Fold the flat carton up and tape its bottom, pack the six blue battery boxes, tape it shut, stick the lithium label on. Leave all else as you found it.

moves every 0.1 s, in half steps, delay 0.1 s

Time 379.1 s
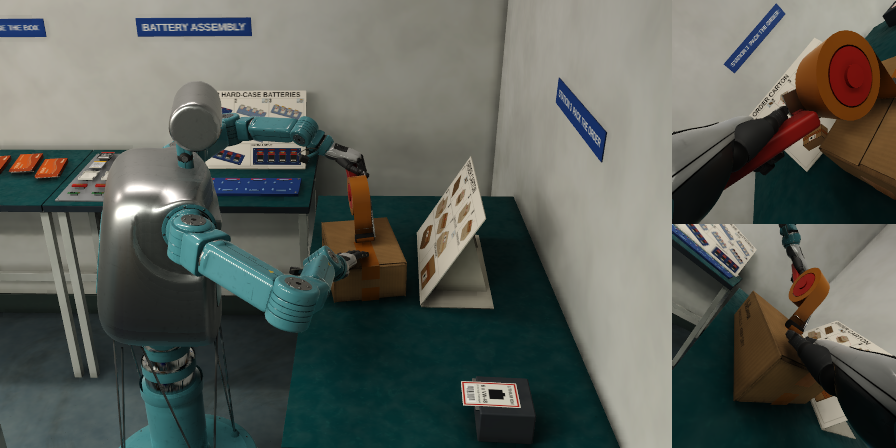C527 R508755663516594530544466583031t556604574i527644596m505655600e477702558 L517722758532595500407532521000t564403578i521458576m505458569e416692797

R503524499500502500500i500499501 L495524554492500499500
L496526554492500499500
Rt499500500i500496505 L496526556492500499500
R501512498m498495506 L496526554492500499500e479496505
Rt498501501i499495506m498494507 L495528554492500499500e481500504
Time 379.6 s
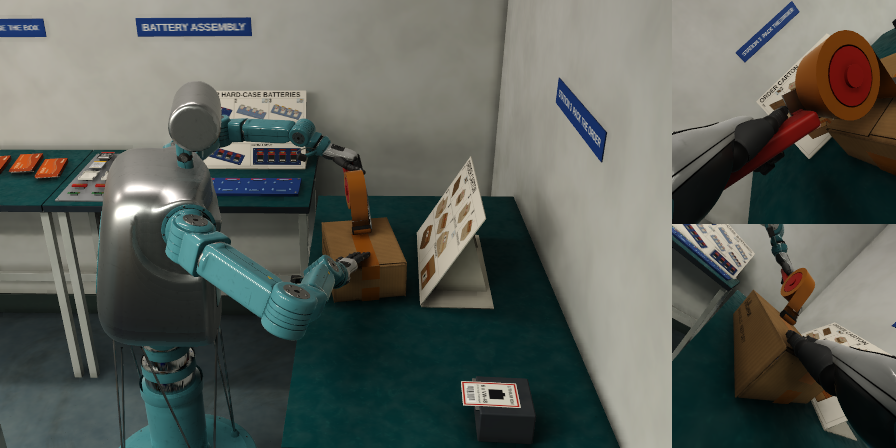C527 R508757663518593533544463582033t556604574i527646593m505657597e476704558 L516728771533594489408535517000t564403578i521458576m505458569e408693799

Rm498494508 L496526556492500499500
Rt499500501i499494507m498493508 L496526554492502499500
Rt500500501i499494507 L496526554492500499500
Ri499493508m499492509 L496526554492500499500
Rt501500500 L495524554492500499500
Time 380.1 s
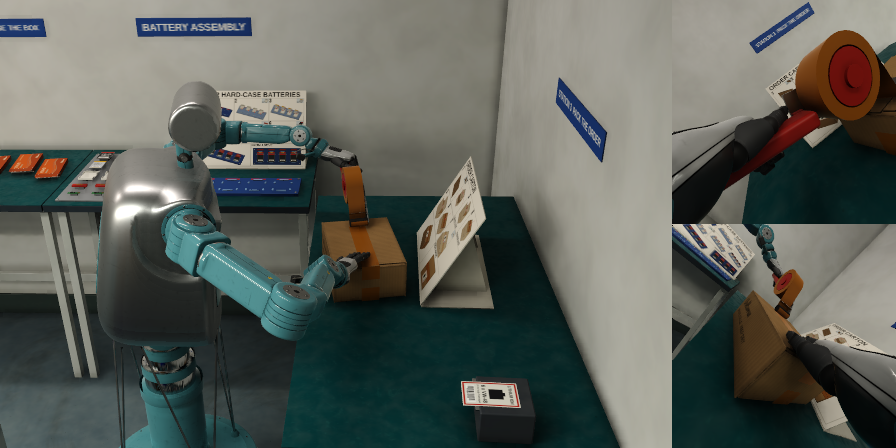C527 R508757663518593533543462582032t555604575i527645594m504656599e476704558 L514734784534592479408537513000t564403578i521458576m505458569e405695799

Rt501500499m499491509 L495520552493500497500
Ri500493508 L497516548494500498500
Rm499491510 L496510544494500500500
Rt499500500i500492508 L499512530
R499516497 L503516514500500500500
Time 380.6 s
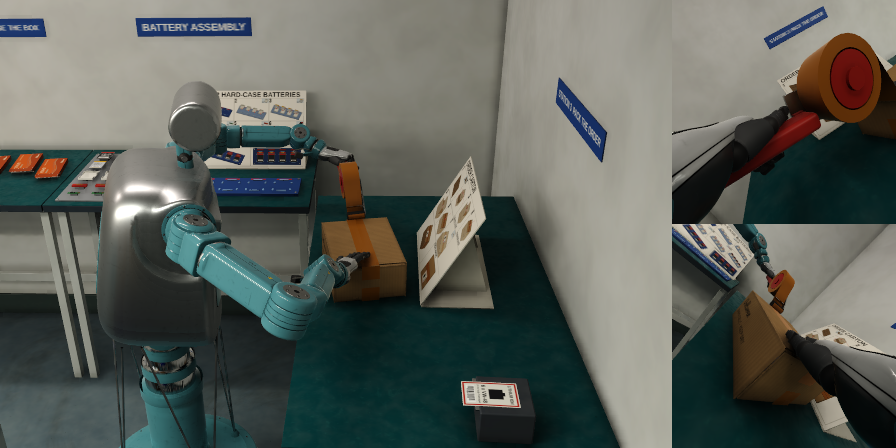C527 R509756663518592533543462582031t556604574i527644596m505655600e476704558 L513738797535589471409539510000t565404579i521459576m505458569e406700799

Ri499492508m498490510 L504518500498500499500i501500493
L504514500494500498500m500498493
L502510501
Rt501500500m499490510 Li501500493
L501496498
